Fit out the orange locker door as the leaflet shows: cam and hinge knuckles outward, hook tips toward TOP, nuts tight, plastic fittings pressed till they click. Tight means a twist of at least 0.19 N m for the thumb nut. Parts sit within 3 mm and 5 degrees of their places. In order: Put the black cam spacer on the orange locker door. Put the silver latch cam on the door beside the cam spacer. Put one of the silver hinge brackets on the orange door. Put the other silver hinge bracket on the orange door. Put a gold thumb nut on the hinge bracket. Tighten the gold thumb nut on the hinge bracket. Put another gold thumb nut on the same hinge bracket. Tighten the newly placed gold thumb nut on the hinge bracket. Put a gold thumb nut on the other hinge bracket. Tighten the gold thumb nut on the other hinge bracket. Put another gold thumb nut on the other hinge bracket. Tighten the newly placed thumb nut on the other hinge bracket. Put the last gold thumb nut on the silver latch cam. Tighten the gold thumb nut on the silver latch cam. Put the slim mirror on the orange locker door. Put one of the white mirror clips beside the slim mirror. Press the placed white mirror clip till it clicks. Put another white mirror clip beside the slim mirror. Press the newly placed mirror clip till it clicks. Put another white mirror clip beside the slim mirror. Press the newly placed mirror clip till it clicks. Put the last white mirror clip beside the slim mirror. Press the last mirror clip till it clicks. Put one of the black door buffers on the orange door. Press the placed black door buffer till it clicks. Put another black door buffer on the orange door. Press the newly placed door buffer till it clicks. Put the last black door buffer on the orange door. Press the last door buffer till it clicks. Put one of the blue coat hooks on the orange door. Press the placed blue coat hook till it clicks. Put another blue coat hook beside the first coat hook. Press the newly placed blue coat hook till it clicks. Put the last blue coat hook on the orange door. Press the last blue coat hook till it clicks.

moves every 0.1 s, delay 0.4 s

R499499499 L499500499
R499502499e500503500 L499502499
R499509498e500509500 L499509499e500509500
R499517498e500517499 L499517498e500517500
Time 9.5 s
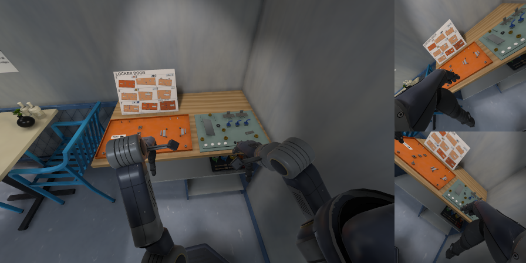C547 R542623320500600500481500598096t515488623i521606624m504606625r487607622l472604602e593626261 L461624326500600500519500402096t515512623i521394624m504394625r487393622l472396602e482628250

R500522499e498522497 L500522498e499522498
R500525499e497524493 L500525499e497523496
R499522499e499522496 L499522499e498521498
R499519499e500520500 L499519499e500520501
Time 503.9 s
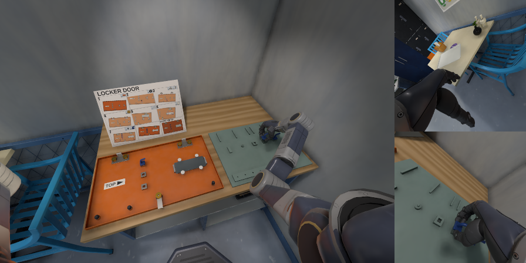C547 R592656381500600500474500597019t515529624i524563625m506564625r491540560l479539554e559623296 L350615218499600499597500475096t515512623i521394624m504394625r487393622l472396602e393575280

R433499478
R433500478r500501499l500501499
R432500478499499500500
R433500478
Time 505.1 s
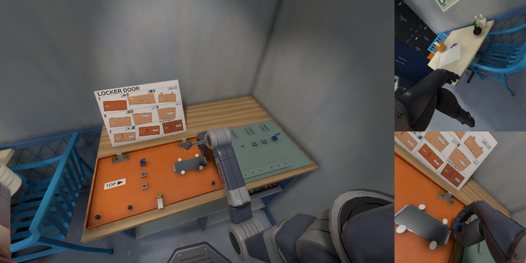C547 R505649354500600500472500596019t515529624i524563625m506564625r490543556l478542551e539636267 L350615218500600499597500475096t515512623i521394624m504394625r487393622l472396602e394575280

R439501479e470488505
R445505481
R452509484
R461512487
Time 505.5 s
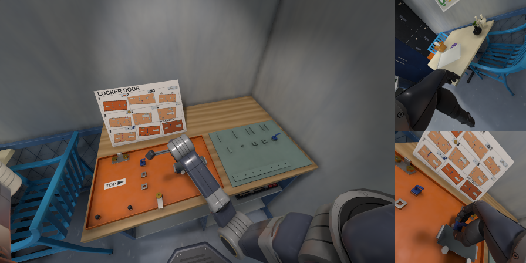C547 R475649344500600500471500596019t515529624i524563625m506564625r490543556l478542551e531634269 L350615218500600499597500475096t515512623i521394624m504394625r487393622l472396602e394575280

R468513489
R480514492
R491515495
R498513498
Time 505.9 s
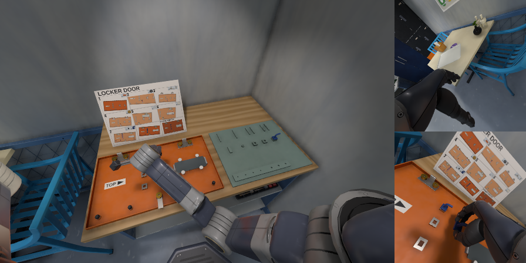C547 R450652336500600500471500596019t515529624i524563625m506564625r490543556l478542551e520629271 L351615218500600499597500475096t515512623i521394624m504394625r487393622l472396602e394575280

R501508499
R501503500
R501501500
hold
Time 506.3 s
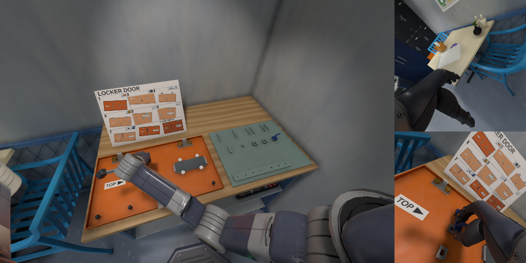C547 R439659333500600500471500596019t515529624i524563625m506564625r490543556l478542551e515627271 L351615218500600499597500475096t515512623i521394624m504394625r487393622l472396602e394575280

hold
hold
hold
hold
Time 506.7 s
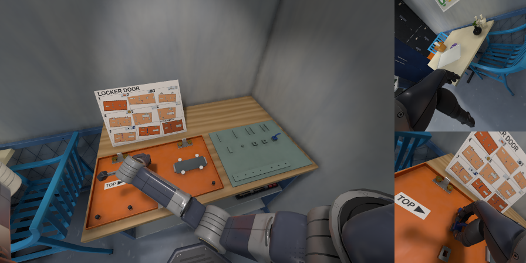C547 R439661333500600500471500596019t515529624i524563625m506564625r490543556l478542551e515627271 L351615218500600499597500475096t515512623i521394624m504394625r487393622l472396602e394575280

R502501499
R503503499
R502504500
R501504500
R501503499
R501503499
hold
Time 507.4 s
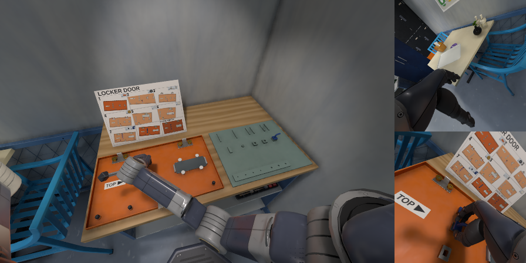C547 R440662333500600500471500596019t515529624i524563625m506564625r490543556l478542551e516627270 L351615218500600499597500475096t515512623i521394624m504394625r487393622l472396602e394575280

hold
hold
R502500499t501510497i499494498m500496498
Rt500499500i500499500m500499500
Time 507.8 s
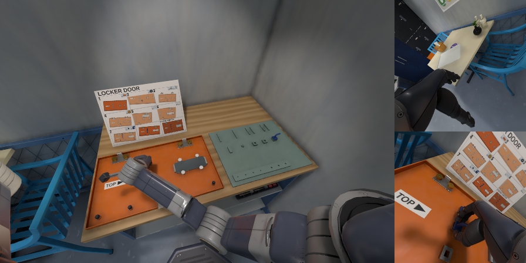C547 R439664333500600500471500596019t515530624i524563625m506564625r490543556l478542551e516627270 L351615218500600499597500475096t515512623i521394624m504394625r487393622l472396602e394575280

R501501499t500498500i500501500m500501500
R501500499t500498500i500503500m500503500
R501492499t500498500
R501486499i500502500m500502500
R501489499t500499500i500503500r500499502l500499501
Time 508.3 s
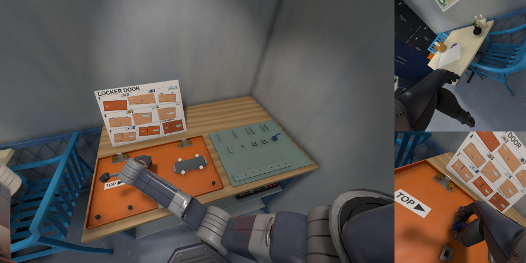C547 R440664333500600500471500596021t515528624i524564626m506564625r490543556l478542551e516627270 L351615218500600499597500475096t515512623i521394624m504394625r487393622l472396602e394575280

Rr500499504l500498504
Ri499501500l501498506
Rr500499506
Rt500503501i500495500m500497501r500499507l501499505
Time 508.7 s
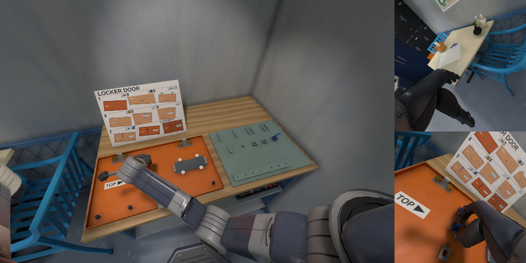C547 R440661333500600500471500596027t515526624i524567626m506567625r490542556l478542551e516627271 L351615218500600499597500475096t515512623i521394624m504394625r487393622l472396602e394575280

Rt500510501i500494500m500491501
Ri500494500m500495500
Rt500506500i500494500m500494500
Rt501504499i500497499m500497499
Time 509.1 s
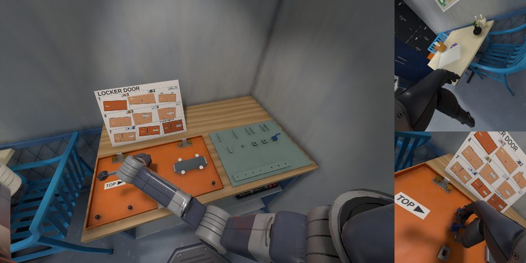C547 R440661333500600500471500596027t515526624i524568626m506567625r490541562l479539557e516627270 L351615218500600499597500475096t515512623i521394624m504394625r487393622l472396602e394575280

Rt501510497i499494498m500493498r500500498l500501499
Rt500500499i500498500m500499500r500499500l500501500
R501500499t500497501l500500501
Rt500496501r500500501
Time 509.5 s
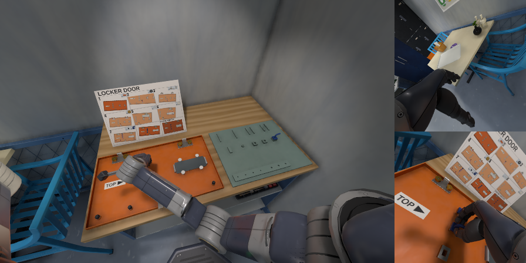C547 R440661333500600500471500596009t515536625i524560625m506559626r490541566l479539559e516627270 L351615218500600499597500475096t515512623i521394624m504394625r487393622l472396602e394575280

hold
R501500499t500500499
R502501499t500501500
R502502499
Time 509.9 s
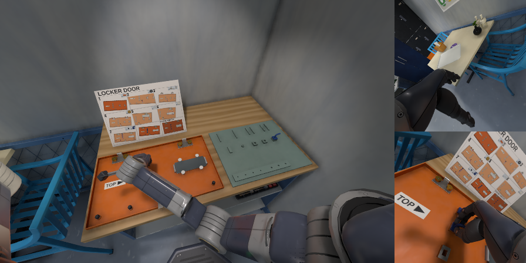C547 R440661333500600500471500596008t515535624i524558625m506558625r490540566l479539560e516627270 L351615218500600499597500475096t515512623i521394624m504394625r487393622l472396602e394575280

R501503500
R501506499
R503511498i500501500
R504515497
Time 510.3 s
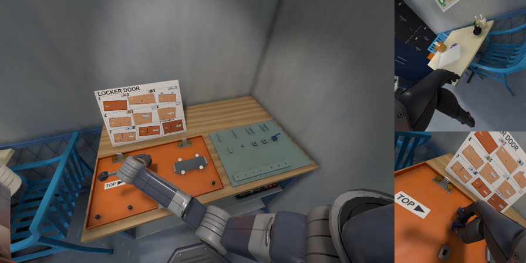C547 R440661332500600500471500596007t515535624i524558625m506558625r490540566l479539560e516627270 L351615218500600499597500475096t515512623i521394624m504394625r487393622l472396602e394575280

R505518496i500502501m501502501
R505521496498500498500i500503501
R505522496m501503501
hold
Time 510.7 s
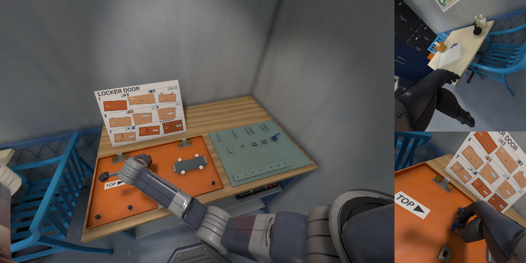C547 R439662333498600501471498596006t515536625i523556625m506556625r490540566l479539560e516627271 L351615218499600500597500475096t515512623i521394624m504394625r487393622l472396602e394575280

Rt501500500i501504502m500504502
hold
R505520496t501495500i501509502m500509503
R504510497t501485499i501520501m500520502
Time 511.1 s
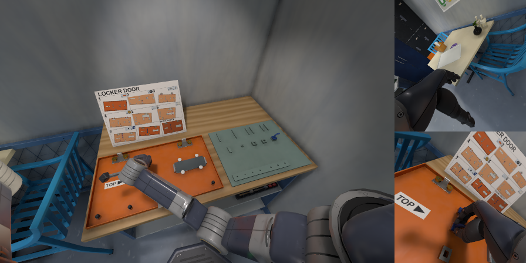C547 R439662334497600503471497596006t514536624i523556624m506557624r490540566l479539560e516628271 L350615219499600500597500475096t515512623i521394624m504394625r487393622l472396602e393576281

R502496499t501482499i501523501m500523501
R501481501t500488500i501523501m500521501
R503468502t500498500i500506500m500505500
R521469505t500502501i500495500m500495500
R539474510i500492500m500492500
R553481515i500494500
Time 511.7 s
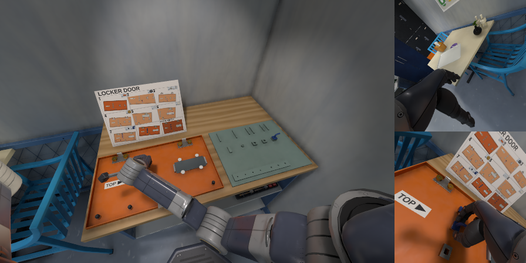C547 R440661333500600500471500596039t515521624i524575625m506576625r490540566l479539560e515627271 L351615218500600499597500475096t515512623i521394624m504394625r487393622l472396602e394575280

R561486519
R566493520
R567498520
R567499520
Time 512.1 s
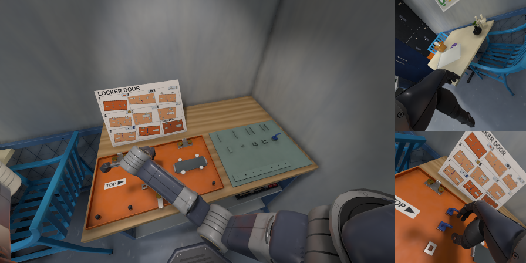C547 R448649335500600500471500596038t515521624i524574625m506574625r490540566l479539560e519628271 L351615218500600499597500475096t515512623i521394624m504394625r487393622l472396602e394575280

R567499521
R567500521
R567500520
R567500520500501499500
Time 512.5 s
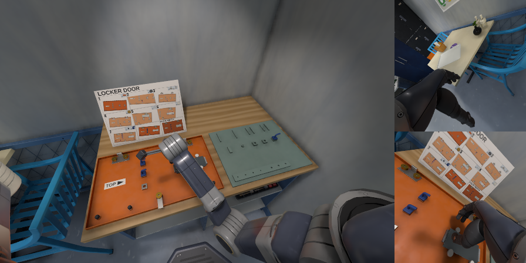C547 R480646345500600500471500596035t515522625i524571625m506572625r490540566l479539560e533635269 L351615218500600499597500475096t515512623i521394624m504394625r487393622l472396602e394575280

R567500520
R567500520e504497512
R568500520e503495517
R567500521
